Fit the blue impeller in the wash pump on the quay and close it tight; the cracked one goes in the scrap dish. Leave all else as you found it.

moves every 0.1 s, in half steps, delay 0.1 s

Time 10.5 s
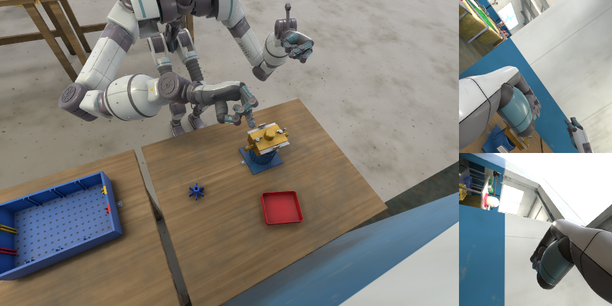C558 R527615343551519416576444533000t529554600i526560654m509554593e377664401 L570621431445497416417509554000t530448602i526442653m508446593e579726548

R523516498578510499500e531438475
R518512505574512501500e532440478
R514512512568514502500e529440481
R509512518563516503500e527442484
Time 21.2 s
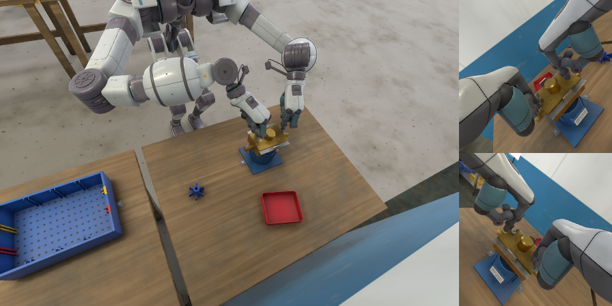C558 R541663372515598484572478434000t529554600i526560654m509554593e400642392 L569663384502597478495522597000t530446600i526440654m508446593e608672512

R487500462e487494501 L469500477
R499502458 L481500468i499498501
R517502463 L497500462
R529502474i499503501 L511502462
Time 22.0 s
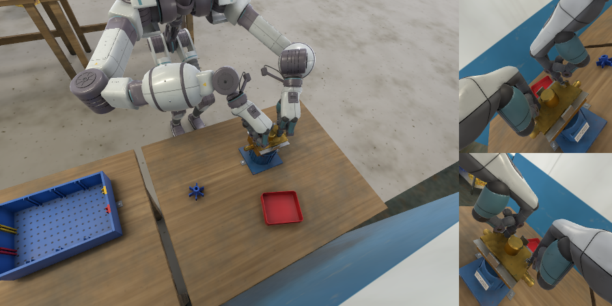C558 R544663363515598485571479433000t529554600i526561654m509554593e405641392 L567664374502598479495522598000t530446600i526440654m508446593e604671504

R508500539e503496499 L528500526
R493500539 L518500534
R477498531i500497499 L501500539i500501499e517498533
R468498519 L487498537
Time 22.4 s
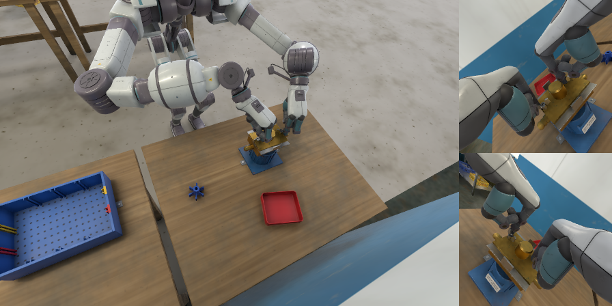C558 R545663370515598484571478434000t529555600i525564655m509554593e404641392 L572664379502597478495522597000t530445600i525438654m508446593e607671511

R462498503 L472500527
R463500490 L464500514
R468500472i500496499 L462500496
R479502462i500496499 L463500483
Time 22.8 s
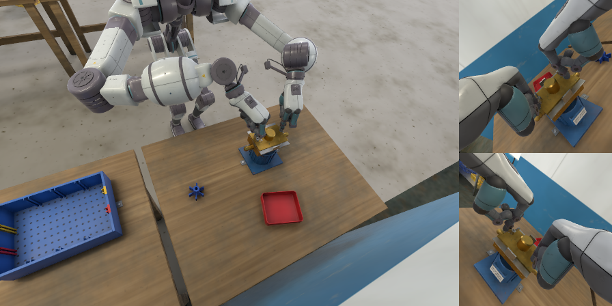C558 R539663371515598484572478434000t529555600i526561654m509554593e398642392 L567663384502597478495522597000t530446600i526440654m508446593e607672511

R495502456 L476500472
R511502462e511494498 L486500464i499497500
R528502476i500501500 L503500463
R535500487 L515500467i499496501
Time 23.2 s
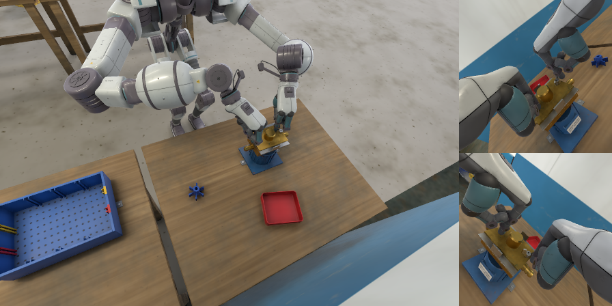C558 R538663363515598485572479433000t529554600i526558653m509554593e399641392 L562663378502598478495522597000t530446600i526441653m508446593e604671505

R536500500 L524500478i500498501
R528498509i500499500 L527500489i500499500
R519500518 L527500499i500501500
R511500519i500500501 L521500504
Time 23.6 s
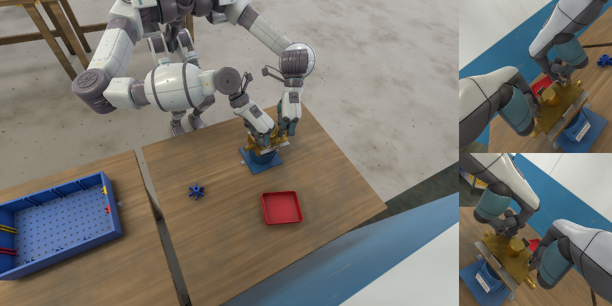C558 R545663364515598485572479434000t529555600i526559653m509554593e405641392 L567664374502598478495522598000t530445600i526440654m508446593e604671504

R506500516 L516500506
R502500511 L510500507
R501500506 Li500501500
hold
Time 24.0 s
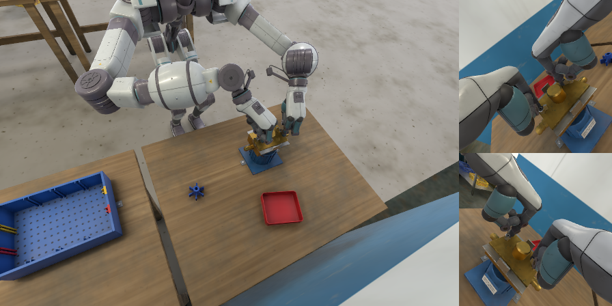C558 R546663367515598484571478433000t529555600i526560654m509554593e406641392 L570664375502598478495522597000t530445600i526440654m508446593e605671506

L500500500
Li500501500
R500498500 L500498500
R501490496 L498490496
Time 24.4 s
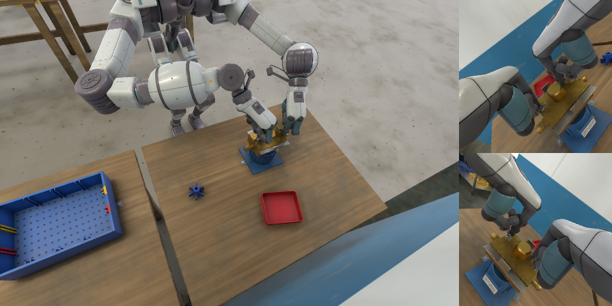C558 R546663367515598484571478433000t529555600i526560654m509554593e406641392 L570664376502598478495522597000t530445600i526440654m508446593e605671506

R498478492 L496480495
R481462490e486476500 L504464505
R462452489e466470501 L517452518
R440454486 L532452535
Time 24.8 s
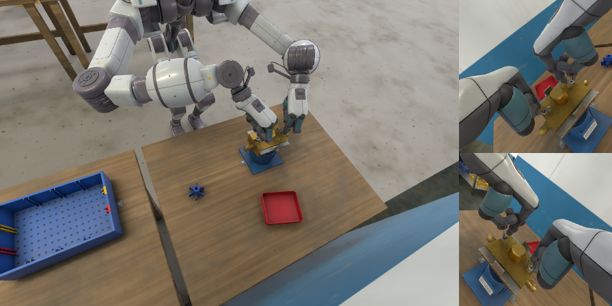C558 R543657365515598484571478434000t529555600i526560654m509554593e403637392 L572657376502598478495522597000t530445600i526440654m508446593e606667505

R429468484 L541466544
R441480485 L536482536e523486534
R462488489 L523488523
R484496494 L512494511
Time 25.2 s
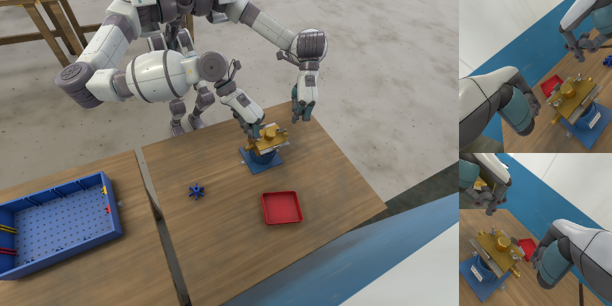C558 R531651362515598484571478434000t529555600i526560654m509554593e393636393 L578652384502597478495522597000t530445600i526440654m508446593e610665512

hold
hold
hold
hold
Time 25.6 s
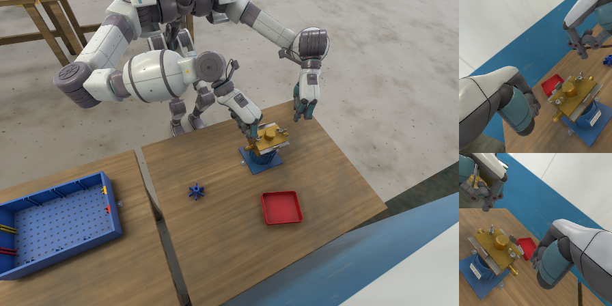C558 R531651362515598484571478434000t529555600i526560654m509554593e392636393 L579651384502598478495522597000t530445600i526440654m508446593e610664512

Lt500500507i499490503m500500505
Lt497510536i499470506m499497524
Lt494539552i502448503m498471549
Lt493562541i507445498m500434552
Lt495553516m502439532
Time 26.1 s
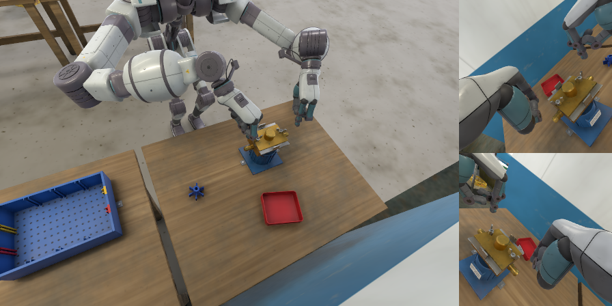C558 R531651362515598484571478433000t529555600i526560654m509554593e392636393 L579652384502598478495522597033t525468647i526400659m507430635e610664512

Lt497531500i506482496m502461509
Lt499513498i503492498m501482500
Lm501489499
hold
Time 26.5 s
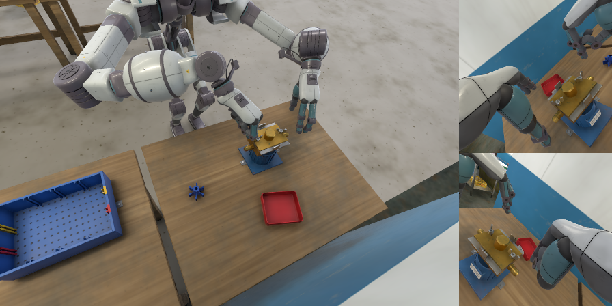C558 R531651362515598484571478433000t529555600i526560654m509554593e392636393 L579652384502598478495522597119t521513652i533373655m509374655e610664512

Lt500501500m500498500
Rt500501506i499508502m500500504 Li500499500
Rt498490535i499531505m499506525
Rt493461552i504555503m498533551
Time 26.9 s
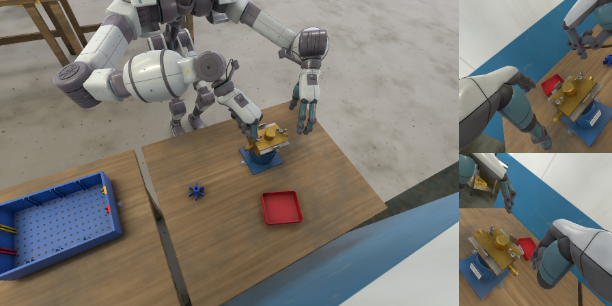C558 R531651362515598484571478433000t529555604i525565655m509554597e392636393 L579652384502598478495522597119t522514652i533370654m509370654e610664512

Rt492439541i506553499m498563552
Rt495445516i507539495m499559531
Rt499471501i505519496m503536508
Rt500488499i503513497m503518500
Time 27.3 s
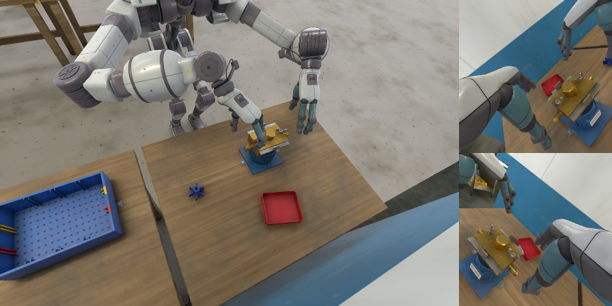C558 R531651362515598484571478433103t521494653i531620656m506616655e392636393 L579652384502598478495522597119t522514652i533372654m509370654e610664512

Rt500495499m502511500
Rt500497499
Rt500503501i500498500m500496500 Lt500496501i500502500m500502500
Rt500507501i500494500m500491500 L498502499t500493501i500506500m500506500
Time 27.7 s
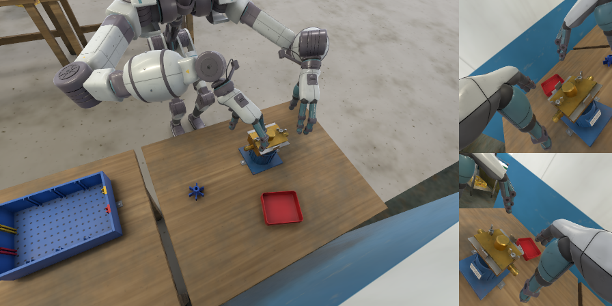C558 R531651362515598484571478433119t521488652i533627655m509628655e392636393 L579652384502598478495522597119t522513652i533373655m509370654e610664512

R502500501t500510501i500492500m500489500 Lt500490501i500508500m500509500
R503502502502500501500t500510500i500492499m500489500 L497502498503502499500t500489501i501508499m500510500
R506502502t500510500i500492500m500489500 L495500497t500491500i501508499m500510500
R508502503502500504500t500510500i501491500m500489500 L493502496504502501500t500494500i500509500m500510500
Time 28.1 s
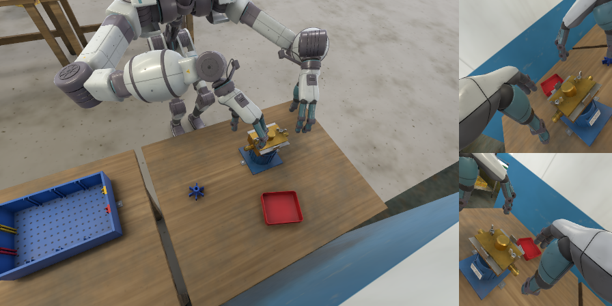C558 R531652362515598485572479433093t521501653i533615655m509613655e393636393 L578652384502598479496521598096t522500655i534385655m509383654e610664511

R509504504504500505500t500510500i501490500m500490500 L491504496504502501500i500510500m500510500
R514504504505500503500t500511500i500490500m500490500 L489502495504502501500t500499498i500510500m500511500
R516506506505500503500t500510500i500490500m500489500 L486502493507502500500t500495500i500511500m500511500
R519506508506500506500t500510500i500490500m500489500e524488497 L485504490507502500500t500492500i500511500m500511500
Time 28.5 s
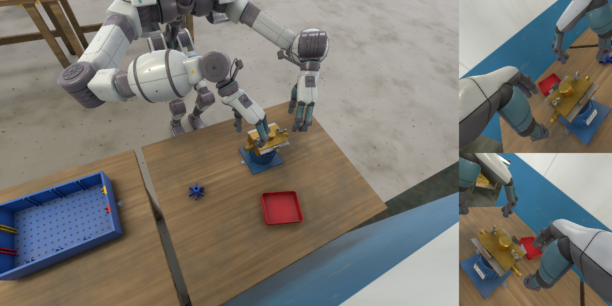C558 R534652363512599488572483433067t521514653i534602655m509600655e397635392 L576653383501599483497517598078t522496653i534398655m509396654e609663508

R519506508507502507500t500510500i500489500m500489500 L485506490507504500500t500490500i500511500m500511500
R522506507507502507500t500509500i500489500m500489500 L485508490509504501500t500489500i500510500m500511500
R525506509507500507500t500509500i500489500m500489500 L481506490510504499500t500489500i500510500m500511500
R523508508507500507500t500510500i500490500m500493500 L479506488510504499500t500489500i500511500m500510500
